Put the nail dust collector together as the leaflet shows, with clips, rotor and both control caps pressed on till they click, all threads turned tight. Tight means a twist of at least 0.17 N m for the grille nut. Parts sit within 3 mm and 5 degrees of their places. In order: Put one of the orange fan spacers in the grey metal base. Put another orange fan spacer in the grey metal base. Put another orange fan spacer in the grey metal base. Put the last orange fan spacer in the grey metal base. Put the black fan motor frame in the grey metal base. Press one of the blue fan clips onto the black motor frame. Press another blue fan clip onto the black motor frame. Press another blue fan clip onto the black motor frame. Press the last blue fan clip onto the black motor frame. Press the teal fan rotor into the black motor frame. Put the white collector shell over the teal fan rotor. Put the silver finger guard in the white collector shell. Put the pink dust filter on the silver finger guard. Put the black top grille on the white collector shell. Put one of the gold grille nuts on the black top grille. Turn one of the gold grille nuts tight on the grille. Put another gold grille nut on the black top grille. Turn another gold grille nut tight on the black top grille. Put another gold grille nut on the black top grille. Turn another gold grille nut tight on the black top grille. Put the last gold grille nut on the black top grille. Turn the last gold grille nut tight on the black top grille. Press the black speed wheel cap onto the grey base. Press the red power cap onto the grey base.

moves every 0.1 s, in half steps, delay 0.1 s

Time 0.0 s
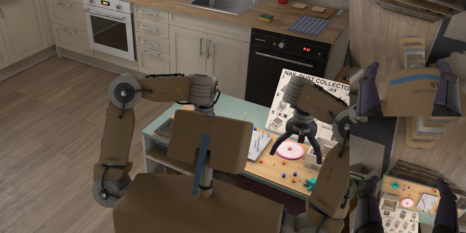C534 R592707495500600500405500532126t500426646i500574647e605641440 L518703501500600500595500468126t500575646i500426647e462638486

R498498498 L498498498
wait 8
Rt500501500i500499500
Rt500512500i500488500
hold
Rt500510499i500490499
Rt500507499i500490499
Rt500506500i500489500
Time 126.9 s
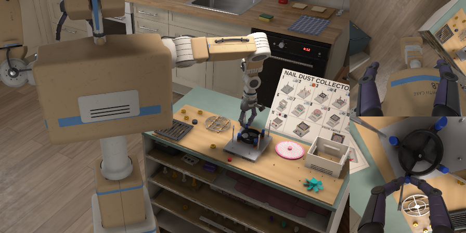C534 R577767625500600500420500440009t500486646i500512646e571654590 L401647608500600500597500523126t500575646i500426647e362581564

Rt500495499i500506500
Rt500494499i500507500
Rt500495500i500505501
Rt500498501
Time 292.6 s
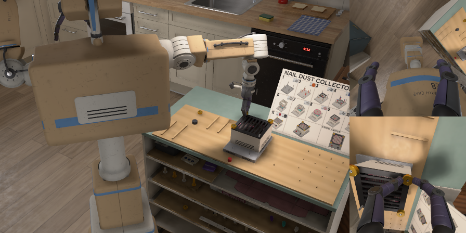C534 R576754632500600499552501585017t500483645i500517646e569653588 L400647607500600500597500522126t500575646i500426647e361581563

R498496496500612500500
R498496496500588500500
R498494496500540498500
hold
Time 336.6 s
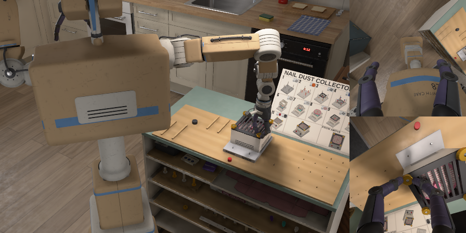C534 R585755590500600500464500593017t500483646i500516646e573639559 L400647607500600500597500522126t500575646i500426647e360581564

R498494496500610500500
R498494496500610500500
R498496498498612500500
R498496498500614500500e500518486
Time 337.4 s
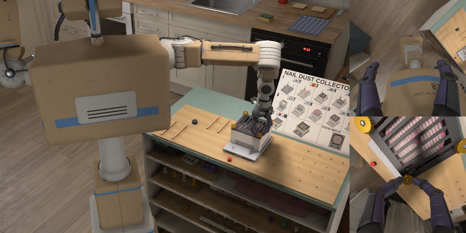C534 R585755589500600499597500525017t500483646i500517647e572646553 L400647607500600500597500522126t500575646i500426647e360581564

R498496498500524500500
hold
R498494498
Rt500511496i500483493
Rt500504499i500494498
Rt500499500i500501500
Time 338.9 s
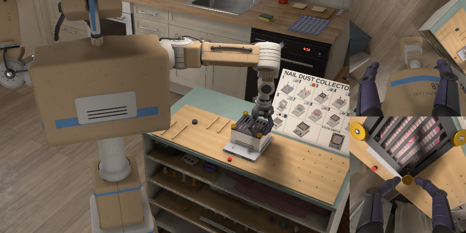C534 R585754589500600499595501530031t500476646i500524647e572647552 L400647607500600500597500522126t500575646i500426647e361581563

R498496496502388502500e502484510
R498496496500390500500
R498498498500388500500
R498498498500390500500e500488514
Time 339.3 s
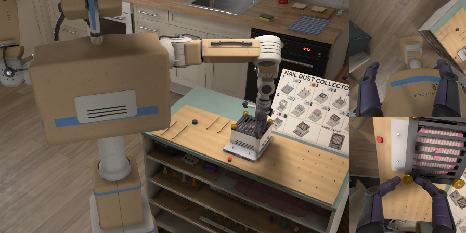C534 R585754589500600499541501591031t500476646i500524647e573642555 L400647607500600500597500522126t500575646i500426647e360580564

R498496498500388502500
R498496496500390502500
R498496498502388500500
R498498498502390500500
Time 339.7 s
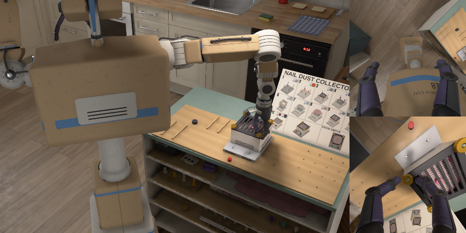C534 R585754589499600499459500591031t500476646i500524647e573639559 L400647607500600500597500522126t500575646i500426647e361581563

R498498498500388500500e500492514
R498496498500390500500
R498496498500390500500
R498498496500388500500
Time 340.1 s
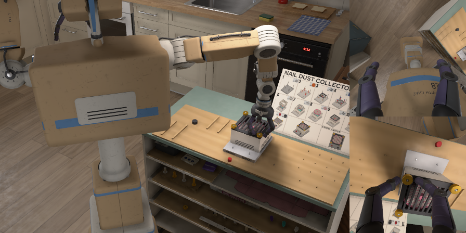C534 R585754590500600499404500528031t500476646i500524647e572637562 L400647607500600500597500522126t500575646i500426647e361581563

R498498496500388500500e500494512
R498496498500390500500
R498496498500390502500
R498498496500388502500
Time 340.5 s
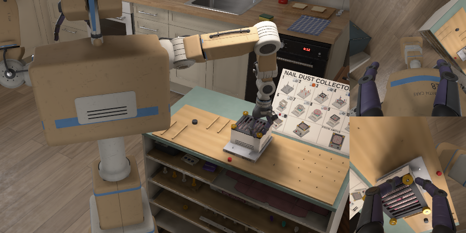C534 R585754589500600499415499447031t500476646i500524647e572635565 L400647607500600500597500522126t500575646i500426647e361581563

R500498498502386500500
R500496498502390500500e500500508
R498496496500392500500
R498496496500390500500
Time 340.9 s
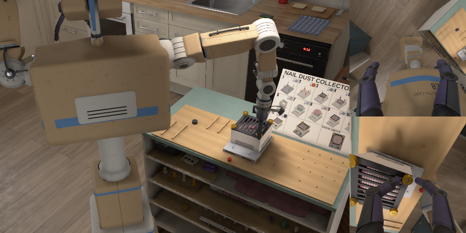C534 R585754589500600499484499401031t500476646i500524647e572634568 L400647607500600500597500522126t500575646i500426647e361581563

R498498498502388502500t500501500i500498500
R498500498502390502500t500505499i500492498
R498500498500396500500t500505500i500495500
R498498498500436500500t500505500i500495500
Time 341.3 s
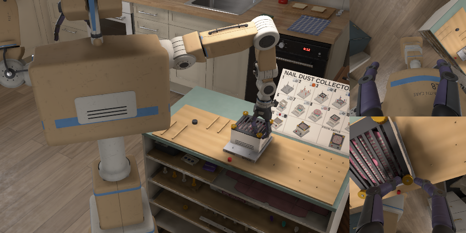C534 R585755589500600499563500422024t500479646i500520646e572632571 L400647607500600500597500522126t500575646i500426647e361581563

R498496498500478500500t500504501i500496501
Rt500502499i500497499
R498498496502500500500t500512495i500482492
Rt500523489i500467482
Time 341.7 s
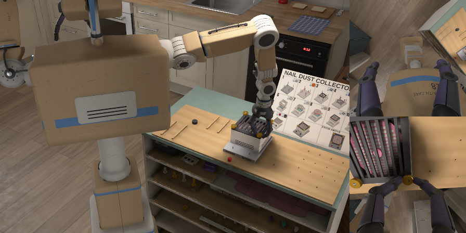C534 R585755589500600499577500436020t500481646i500518647e571632572 L400647607500600500597500522126t500575646i500426647e361581563

R498496498500508500500t500528485i500461476
R498496498500550500500e502506490
R498496498500592498500t500528485i500461476
R498494498500612498500
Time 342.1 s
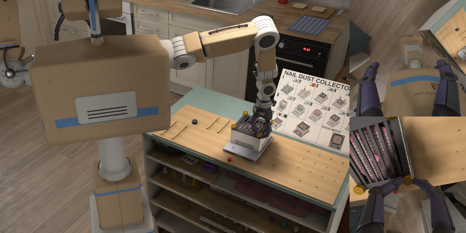C534 R585755589500600500558500418016t500483645i500516646e572633571 L400647607500600500597500522126t500575646i500426647e361581563

R498496496500616500500
R498496496500616500500
R498494496500618500500e502508486
R498494496498616498500
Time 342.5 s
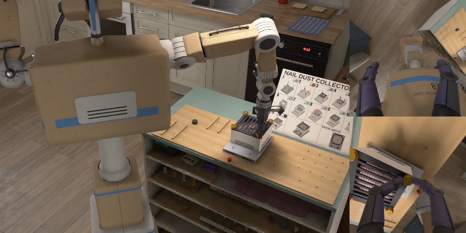C534 R585755590500600500475500403016t500483645i500516646e572634569 L400647607500600500597500522126t500575646i500426647e361581563

R498494496498618498500
R498494496500618500500e502510486
R498494496500616500500
R498494496500614498500
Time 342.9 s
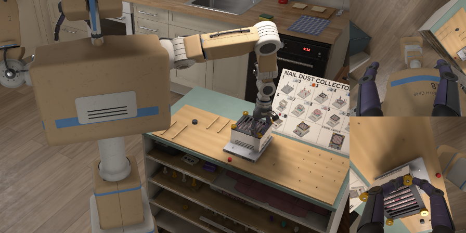C534 R585755590499600500409499460016t500483645i500516646e572635565 L400647607500600500597500522126t500575646i500426647e361581563

R498494496500614498500e502512486
R498494496500616500500
R498494496500614500500
R498494498500616500500
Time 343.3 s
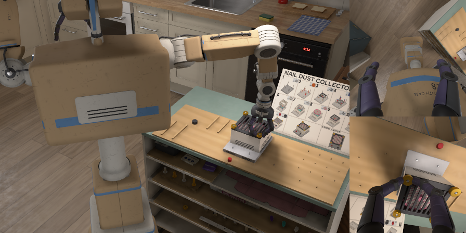C534 R585755589500600500410500544016t500483645i500516646e573637562 L400647607500600500597500522126t500575646i500426647e360581563

R498494498500616500500e500516484
R498494496500614498500
R498494496500614498500
R498494498500616500500
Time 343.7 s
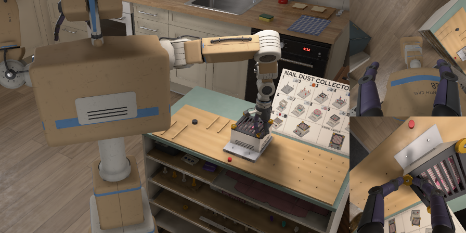C534 R585755589500600500477500597016t500483645i500516646e573640558 L400647607500600500597500522126t500575646i500426647e361581563

R498494498500610500500e500518484
R498494498500568500500
hold
hold
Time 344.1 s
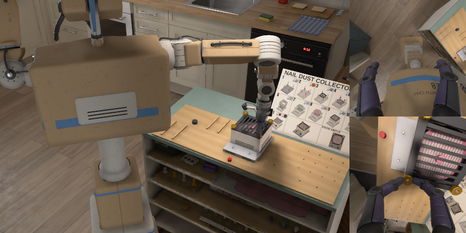C534 R585755589500600500539500592016t500483645i500516646e573643556 L400647607500600500597500522126t500575646i500426647e361581563

hold
R498494498500502500500t500515494i500478491
Rt500501500i500499500
Rt500498500i500502500
Rt500496500i500504500
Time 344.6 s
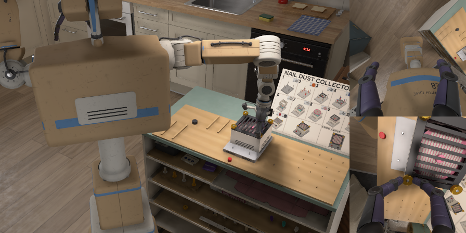C534 R585755589500600499539501592019t500482646i500518647e573643556 L400647607500600500597500522126t500575646i500426647e361581563

Rt500492500i500507500
Rt500492500i500508500
Rt500495500i500505500
hold
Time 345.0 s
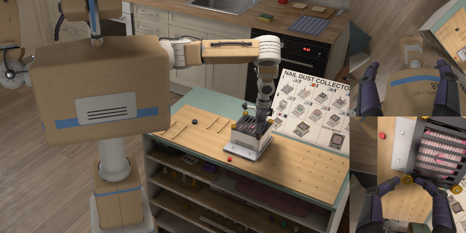C534 R585755589500600499539501592035t500474646i500525647e573643556 L400647607500600500597500522126t500575646i500426647e361581563

hold
hold
R496488498
R494472500500498500500
R482466512500494500500
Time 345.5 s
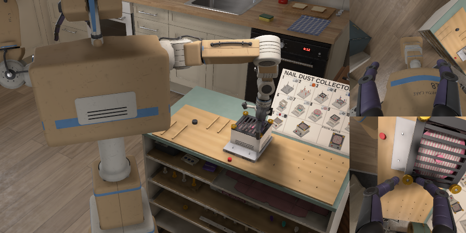C534 R584753590500600499539501592036t500473646i500526646e572642555 L400647607500600500597500522126t500575646i500426647e361581563

R464472530500490500500
R443480549500484500500t500499500i500501500
R425484567500478500500
R415488577500476500500
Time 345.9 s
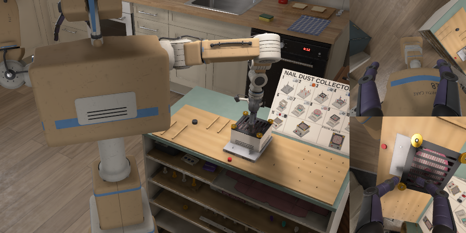C534 R575748598500600500530500595037t500473646i500526646e573641557 L400647607500600500597500522126t500575646i500426647e361581563

R413492575500476500500
R411500575500474500500
R415510575500474500500
R417522573500476502500
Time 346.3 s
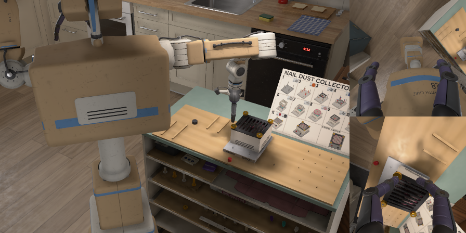C534 R556748616500600499511501599038t500472646i500527647e573646573 L400647607500600500597500522126t500575646i500426647e361581563

R419534571500478502500
R419540569502476500500e459536601
R419542569502476500500
R419542571502476500500
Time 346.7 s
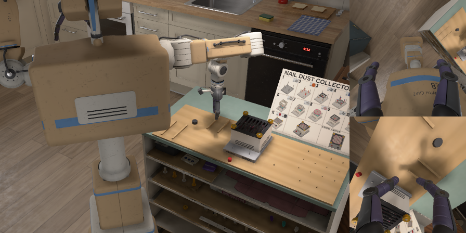C534 R539756633500600499492501600038t500472646i500527647e566654595 L400647607500600500597500522126t500575646i500426647e361581563

R421544565502478500500
R427538561502480500500
R437532553502482500500
R456524535502486500500
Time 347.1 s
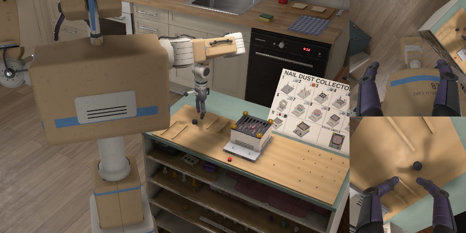C534 R522766648499600499476501597038t500472646i500527647e552663614 L400647607500600500597500522126t500575646i500426647e361581563

R476520518
R488514506502498500500
hold
hold
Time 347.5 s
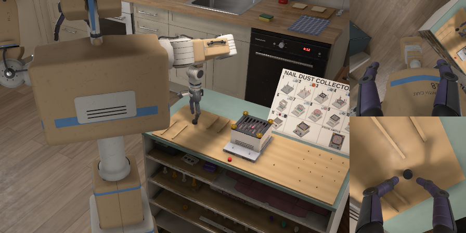C534 R517771652499600499471501596038t500472646i500527647e545667619 L400647607500600500597500522126t500575646i500426647e361581563

hold
hold
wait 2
R500498496
hold
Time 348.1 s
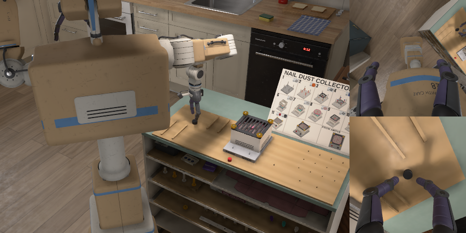C534 R517771652499600500471500596038t500472646i500527647e545667619 L400647607500600500597500522126t500575646i500426647e361581563

hold
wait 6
R500508498
R500520500
R498528500
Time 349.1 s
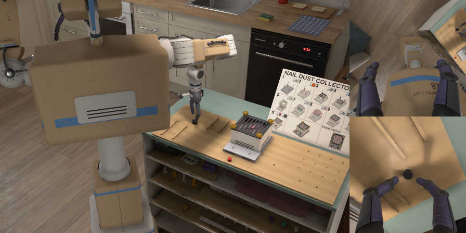C534 R518772652500600500471500596038t500472646i500527647e545668619 L400647607500600500597500522126t500575646i500426647e361581563

R498528498
R498522498
R498512498
hold
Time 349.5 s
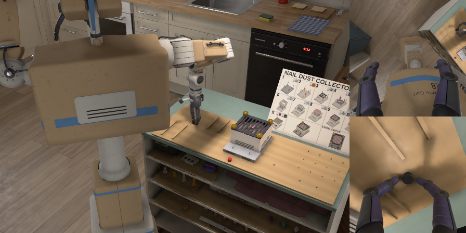C534 R518778652499600499472501596038t500472646i500527647e542672620 L400647607500600500597500522126t500575646i500426647e361581563

hold
Rt500504500i500495500
hold
Rt500504500i500495500
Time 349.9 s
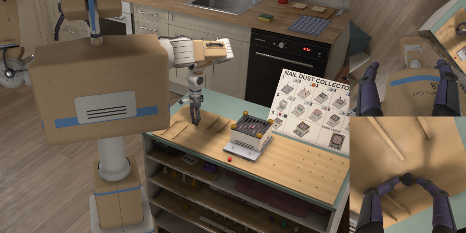C534 R518779652499600500472500596034t500474646i500525647e542672620 L400647607500600500597500522126t500575646i500426647e361581563

Rt500504500i500495500
Rt500504500i500495500
Rt500504500i500495500
Rt500501500i500499500
Rt500503499i500494498
